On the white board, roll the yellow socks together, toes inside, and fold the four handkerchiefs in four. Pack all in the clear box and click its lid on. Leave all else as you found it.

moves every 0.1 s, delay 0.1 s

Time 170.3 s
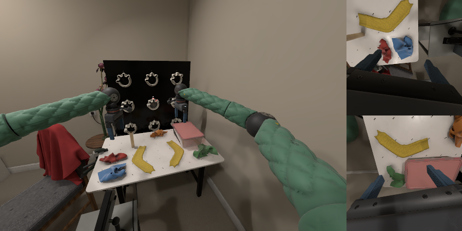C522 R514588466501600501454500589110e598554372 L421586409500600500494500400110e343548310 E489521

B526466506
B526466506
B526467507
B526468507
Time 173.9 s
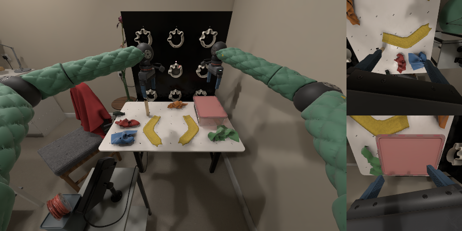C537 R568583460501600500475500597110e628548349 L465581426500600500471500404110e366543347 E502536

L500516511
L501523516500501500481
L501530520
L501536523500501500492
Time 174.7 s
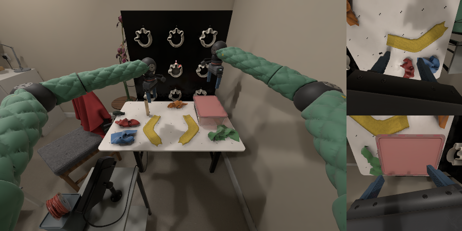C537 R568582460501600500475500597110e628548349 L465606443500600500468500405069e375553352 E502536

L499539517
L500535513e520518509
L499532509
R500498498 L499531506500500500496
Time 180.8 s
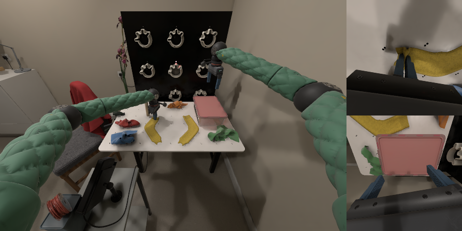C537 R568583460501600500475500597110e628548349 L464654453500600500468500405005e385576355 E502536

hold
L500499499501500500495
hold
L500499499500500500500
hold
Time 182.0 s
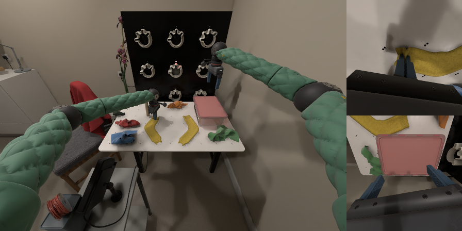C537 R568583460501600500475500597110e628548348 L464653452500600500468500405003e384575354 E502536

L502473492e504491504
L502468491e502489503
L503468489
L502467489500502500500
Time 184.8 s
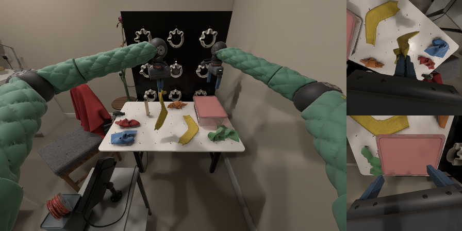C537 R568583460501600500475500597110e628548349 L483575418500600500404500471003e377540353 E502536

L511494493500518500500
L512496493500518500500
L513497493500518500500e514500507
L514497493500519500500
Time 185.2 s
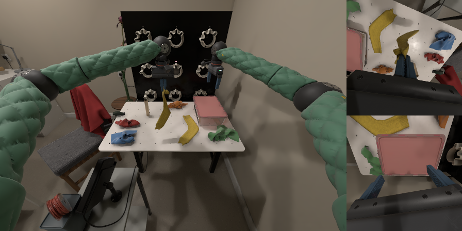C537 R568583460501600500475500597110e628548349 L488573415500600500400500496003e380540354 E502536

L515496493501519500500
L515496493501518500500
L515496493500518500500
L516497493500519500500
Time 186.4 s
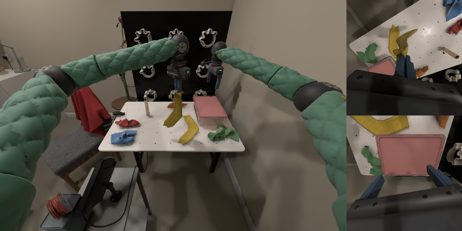C537 R568583460501600500475500597110e628548349 L508571409500600500427500568003e394538361 E502536

L514498494500519500500
L513498494500519500500
L512497495500518500500
L511497495501518500500
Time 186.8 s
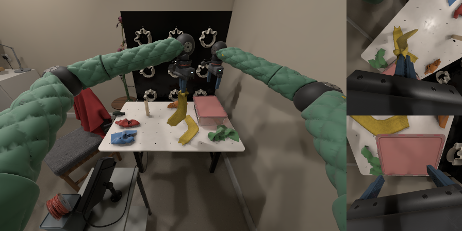C537 R568583460501600500475500597110e628548349 L514571407500600500447500585003e399539362 E502536

L510498496501518500500
L508498496500518500500e512503504
L507498497500519500500e512503504
L506498497500519500500e510502503
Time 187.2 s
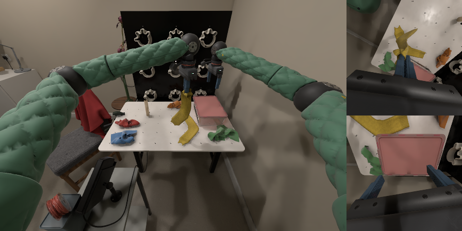C537 R568583460501600500475500597110e627548349 L519571406500600500474500597003e402539363 E502536

L505499497500518500500
L503498498500518500500
L502498498500517500500
L500499498500511500500
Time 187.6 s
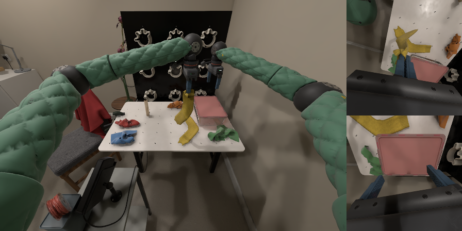C537 R568583460501600500475500597110e627548349 L520570405500600500497500600003e404539364 E502536

hold
hold
hold
hold
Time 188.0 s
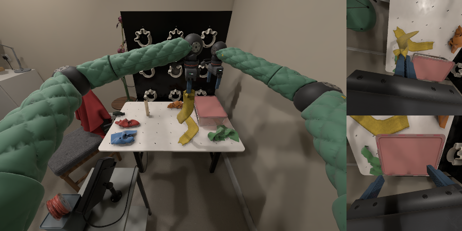C537 R568583460501600500475500597110e627548349 L521570405499600500503500600003e404539364 E502536

hold
L498498499
hold
hold
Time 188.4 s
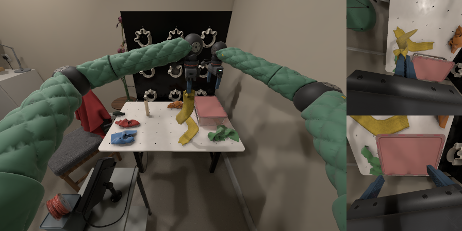C537 R568583460501600500475500597110e627548349 L520570405499600500503500600003e404539364 E502536

hold
hold
hold
hold
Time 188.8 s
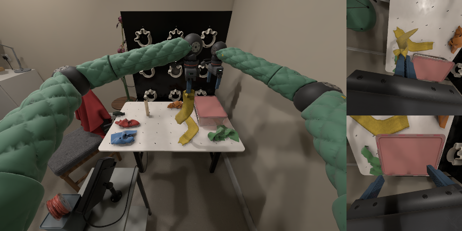C537 R568583460501600500475500597110e627548349 L520570405499600500503500600003e404539364 E502536

hold
hold
hold
hold
hold
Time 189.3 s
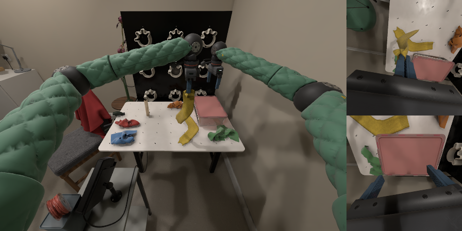C537 R568583460501600500475500597110e627548349 L520570405499600500503500600003e404539364 E502536

hold
hold
hold
hold
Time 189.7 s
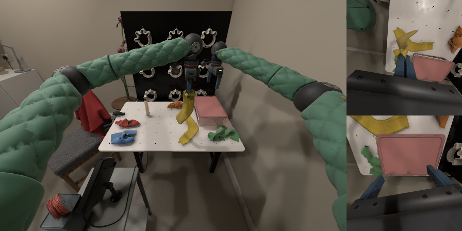C537 R568583460501600500475500597110e627548349 L520570405499600500503500600003e404539364 E502536

hold
hold
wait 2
L499499498500494499500
L500500496500488499500
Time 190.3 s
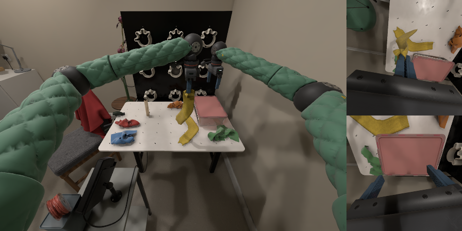C537 R568583460501600500475500597110e627548349 L520570405500600500502500600003e403539364 E502536

L501502494500485500500
L503503493500486500500
L504504491500485500500
L505505489500485500500
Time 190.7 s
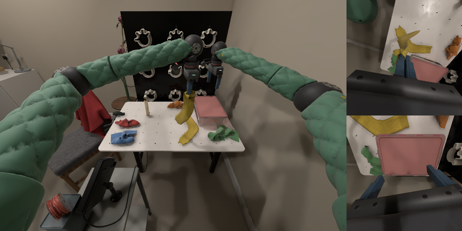C537 R568583460501600500475500597110e628548349 L522572403500600500482500598003e404540364 E502536

L505506488500485500500e506504502
L506508488500484500500
L506508488500484500500
L507510488500485500500
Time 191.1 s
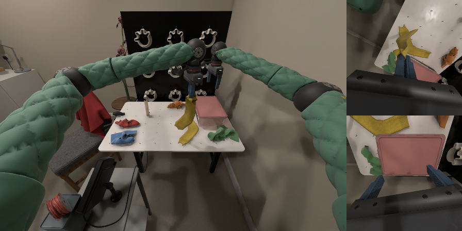C537 R568583460501600500475500597110e627548349 L525576399499600500458500591003e405541364 E502536

L507510488500485499500
L507510489500484499500
L506510490500485500500
L506511491500485500500
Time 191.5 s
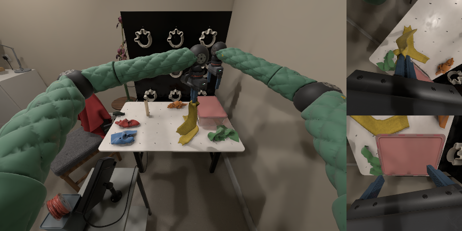C537 R568583460501600500475500597110e627548349 L527580395500600500442500581003e406544365 E502536

L506512493500485500500
L506512496500485500500e507508502
L506514501500491499500e507510502
L506514507499498498500e507513502
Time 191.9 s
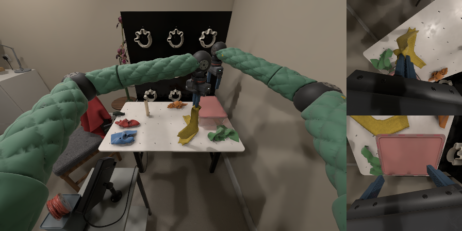C537 R568583460501600500475500597110e627548349 L530586393500600500426500568003e408546366 E502536

L506518514499502497500
L506519520499502497500
L506521523499502498500
L505520523499503498500
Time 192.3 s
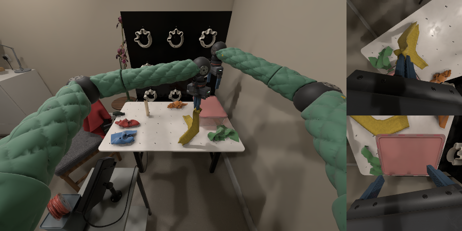C537 R568583460501600500475500597110e627548349 L533593400503600498428504569003e411551366 E502536

L504520521500504497500
L502520520500506496500
L501519519500507496500
L500519519500507496500
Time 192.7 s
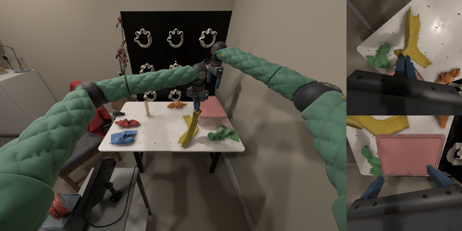C537 R568583460501600500475500597110e627548349 L535602409507600496433507574003e413558366 E502536

L500520519500506496500e509515501
L500520520499506497500
L500520520499507496500
L499521519499507496500
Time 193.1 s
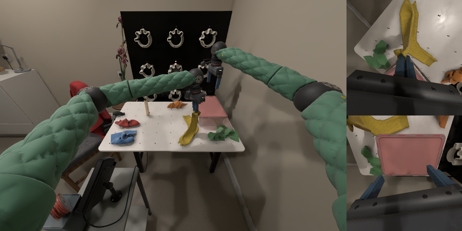C537 R568583460501600500475500597110e627548349 L535611417511599494441511580003e415563366 E502536

L499520519500507496500
L499520519500506497500
L499522519500507496500
L498522520500507496500
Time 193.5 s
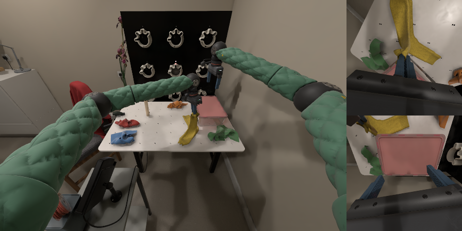C537 R568583460501600500475500597110e627548349 L535622427516598492450515586003e417569366 E502536

L497523521500507496500
L496524521500507496500e517516500
L496524521501507495500
L496523520501507495500
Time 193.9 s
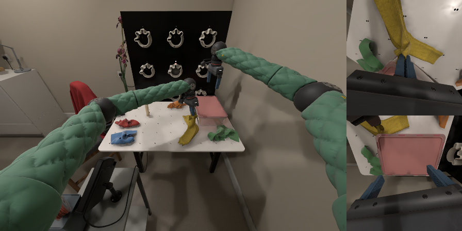C537 R568583460501600500475500597110e627548348 L534631435520597490459518589003e420575366 E502536

L496522517500507496500
L495520515500507496500
L495520512500506497500
L495519511501504497500
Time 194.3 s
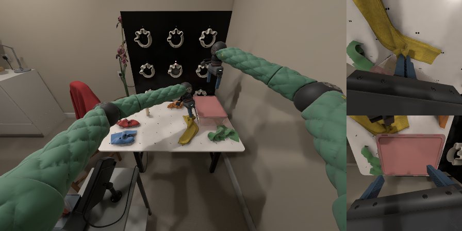C537 R568583460501600500475500597110e627548348 L533640442524596487469520593003e423581365 E502536

L496517510501503498500
L495517509501503498500
L496512506500503498500e517507500
L496508504500503498500
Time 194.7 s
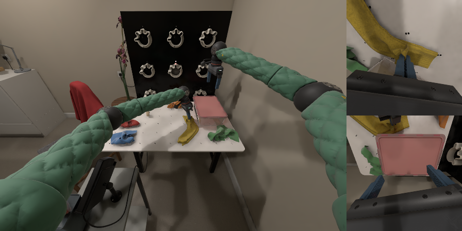C537 R568583460501600500475500597110e627548348 L531648446527595487474520594003e426584364 E502536

hold
L499500499
hold
hold
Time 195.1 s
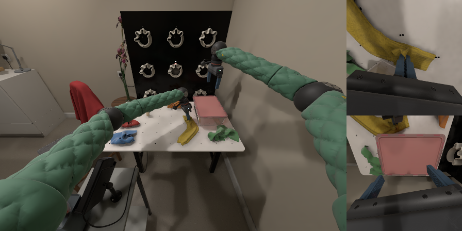C537 R568583459501600500475500597110e627548348 L531650447528595486476521595003e426584364 E502536

L502499501
L505500502500500500515
L504500501500500500510
hold
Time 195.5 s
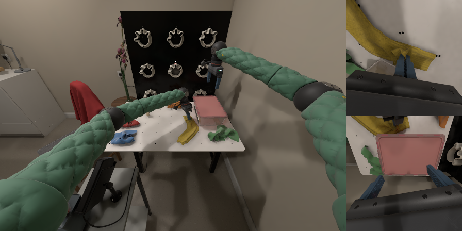C537 R568583460501600500475500597110e627548348 L532650448527595486476521595012e428584364 E502536

L499498499
L499497499501500500514
hold
L499498499
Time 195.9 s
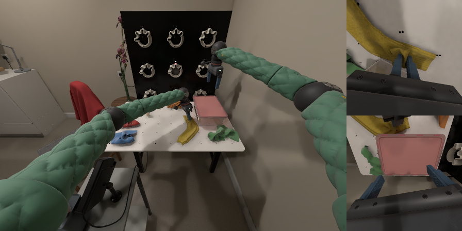C537 R568583459501600500475500597110e627548348 L532650448527595487476520595013e428584364 E502536

hold
hold
hold
hold
hold
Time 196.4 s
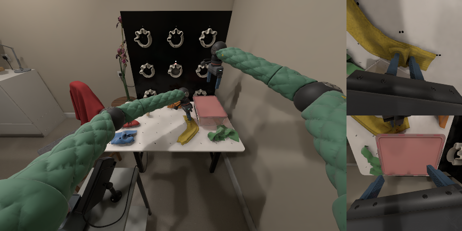C537 R568583460501600500475500597110e627548348 L532650448527595487476520595027e428584364 E502536

L499498499500500500513
hold
L499497499500500500505
L498491502
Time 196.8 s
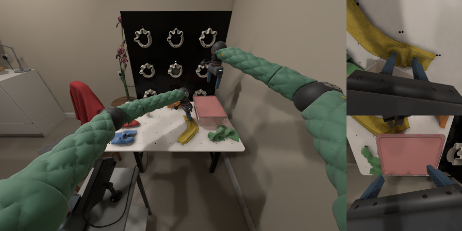C537 R568583460501600500475500597110e627548348 L532650448527595486476520595045e428584364 E502536

L496483505500500500505
L493475507
L490470506
L485469501500497499500
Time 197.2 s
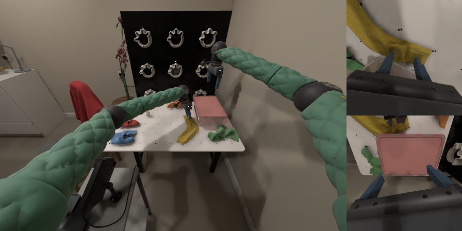C537 R568583459501600500475500597110e627548348 L530644451527595486476520595050e427580365 E502536

L480470495500493499504e483491500
L470469490500491499500e469491497
L464466485500491498500e461492495
L459468481500491498500e456494492
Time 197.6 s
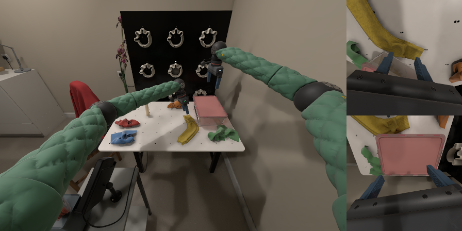C537 R568583459501600500475500597110e627548348 L521632448529595489468520592054e411576363 E502536

L459470480500492499504
L460472481499492499500
L466477483499492499500
L473483487499491499500
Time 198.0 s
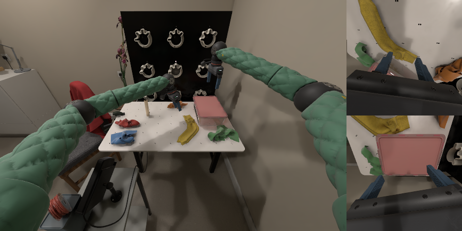C537 R568583460501600500475500597110e628548348 L504619440532594494456521587058e392573358 E502536

L482488491500492499500
L490493494500495499500
L496497497500498499503
hold
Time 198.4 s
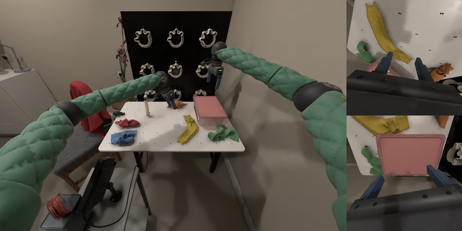C537 R568583460501600500475500597110e628548349 L499616438534594496449521583058e385572356 E502536

hold
L500498499
hold
hold
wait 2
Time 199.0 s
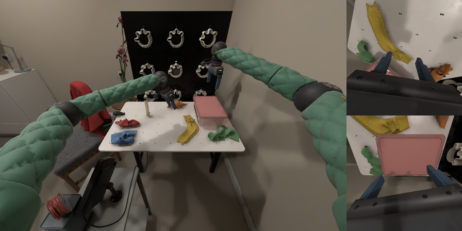C537 R568583460501600500475500597110e628548348 L499616438534594496449522583061e385572356 E502536

hold
L500498499
L501498499
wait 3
L498498498498492499503
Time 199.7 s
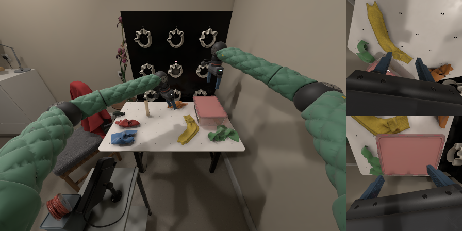C537 R568583460501600500475500597110e628548348 L500616438534594496449522583061e386572356 E502536

L496496497496485498505
L492495495495482498500e495503497
L489493494495481497500e491500496
L487491493495481497500e489503494
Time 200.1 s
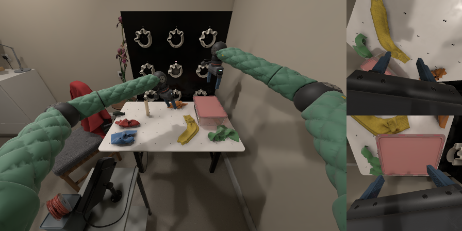C537 R568583460501600500475500597110e628548348 L498615437537593498434527570066e381572353 E502536

L484490491495481497505e486504492
L483490490495481497500e484502491
L480489489494481497503
L481489489494481497500
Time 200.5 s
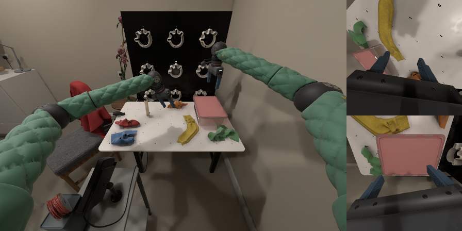C537 R568583460501600500475500597110e628548349 L491612434541591503419535548074e372571349 E502536

L480488489495481497503
L480489488495481497500
L482490488495482497503
L484492490495482497500
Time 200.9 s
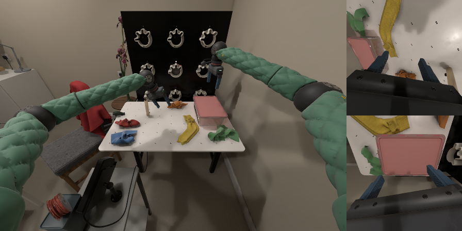C537 R568583460501600500475500597110e628548349 L483608429543590507411541522080e363571343 E502536

R500499499500500500491 L485492491495482497504
R497501499502500499500 L487493491494482496500
R493503498503500499483 L489493491493482495505e490500492
R488507496504500499500 L490494491493482495500e492502493
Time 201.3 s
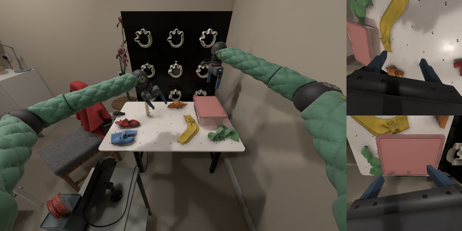C537 R567584460501600502475499597097e628549349 L478605426545588512411546495089e356571337 E502536

R484510495504500499491 L489493491493483495504e491502492
R478515494504500499500 L490494491493483494500
R474517494504500499492 L490493492493482494504
R471520493504500498500 L490494492493482495500
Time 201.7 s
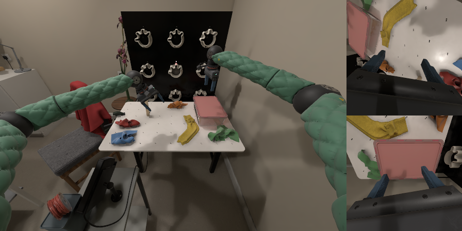C537 R560589458503600507475494597076e628552349 L473603423549586515420551469097e350571332 E502536

R469522492504499498491 L491493492493482495504
R470524492504499499500 L491494492493483494500
R471524492504500499492 L492495492493483494505
R474524492504500499500 L492496492493483495500
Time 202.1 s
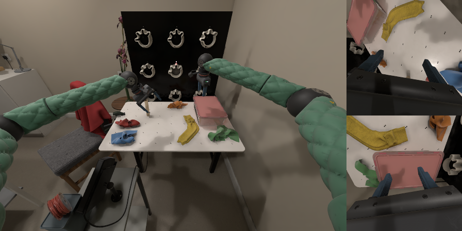C537 R546600455506599513475488596059e625556351 L469601420552583519437552443106e345571327 E502536

R476525492504500499491 L494495493493482495504
R481524494504500499500 L494496493493482494500e494499494
R485522495504500499500 L495497493493482494500e494499494
R490521495 L495497493493484494500e495503494
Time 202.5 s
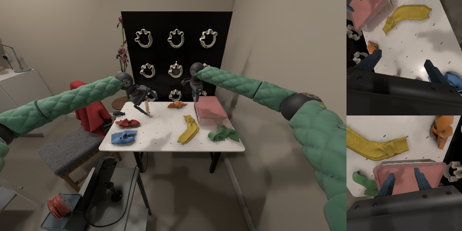C537 R538610453507598519474484595050e623561352 L466600417553582524458550424110e341570323 E502536

R493523494 L496498493492484493500
R495525495 L495498494492484492500
R495527495 L496498493492484492500
R495528495 L496498493492484491500
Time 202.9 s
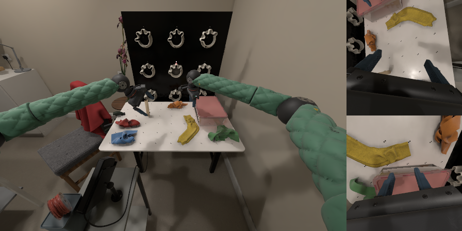C537 R535619452508598519474483595050e622566352 L464600416555579527479545413110e337571319 E502536

R495528496 L496498493492484491500
R496528496 L496497494492484491500
R497528495 L497497493491485492500
R497525496 L497498494491485492500
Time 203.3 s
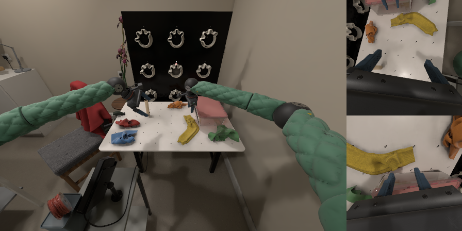C537 R533631450508598519474483595050e621572351 L462600413558575531505535406110e334573314 E502536

R497523497 L498498495492484492500
R498520497 L498498496492484492500e498501497
R498516497 L499498497492485492500
R499510498 L499497498492485492500
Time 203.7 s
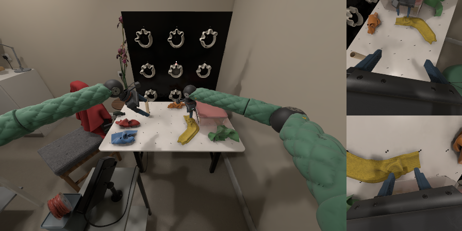C537 R532642450508598519474483595050e619576351 L461599412559572536532519407110e332572311 E502536

R500506498 L500498498492485493500
R501502498 L500498498495490495500
hold
hold
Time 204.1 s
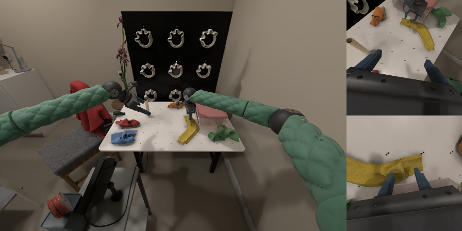C537 R532644449508598519474483595050e619577351 L460599411559571539546510412110e331573310 E502536

hold
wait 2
R501498500 L502498499
L503498499
hold
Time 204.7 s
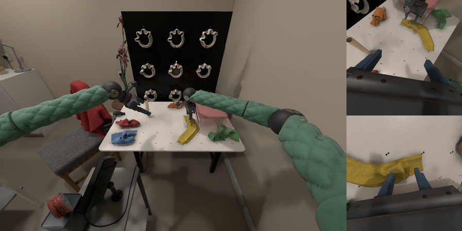C537 R532644450508598519474483595050e619577351 L461599412559571539546510412110e331573310 E502536

hold
hold
R501502499
R502506499
R502510499
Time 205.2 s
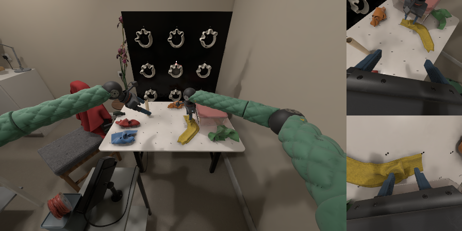C537 R532645450508598519474483595050e619578351 L461599412559571539546510412110e331573310 E502536

R502511499
R501510500
R501507500
R501503502
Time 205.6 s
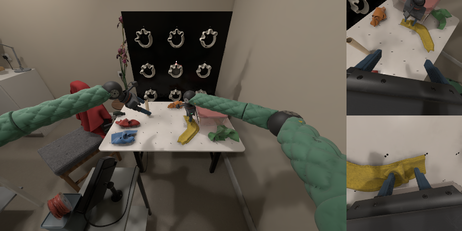C537 R532650450507598519474483595050e618580351 L461599412559571539546510412110e331573310 E502536

R501501503
R499499506
R498499508
R498499510
